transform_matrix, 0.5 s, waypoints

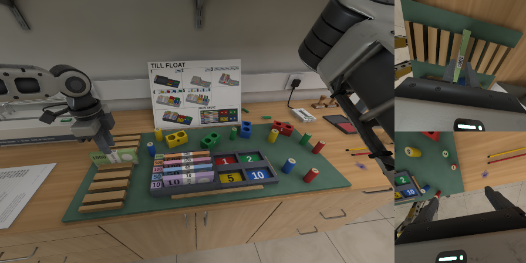R 381 -527 221, 0 0 -100, 0 -100 0, 110. L 471 226 108, 0 0 -100, 100 -1 0, 23. Base. Camera 124 -11 435, 76 -10 -65, -13 -99 0
right matrix: 1.000 0.000 0.000 0.381 0.000 -1.000 0.000 -0.527 0.000 0.000 -1.000 0.221; gripper: 0.110
left matrix: 0.013 1.000 0.001 0.471 1.000 -0.013 0.001 0.226 0.001 0.001 -1.000 0.108; gripper: 0.023
base: 0.000 0.000 0.000

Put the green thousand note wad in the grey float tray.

left matrix: 0.012 1.000 -0.001 0.471 1.000 -0.012 0.002 0.226 0.002 -0.001 -1.000 0.085
